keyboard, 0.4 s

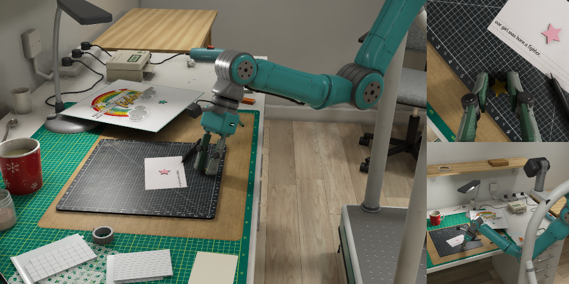R -17 576 1035, -28 91 -31, -74 0 67, 24. Camera 1344, 0 45 90, 100 0 0

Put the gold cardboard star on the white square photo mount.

> a1 r12 x1
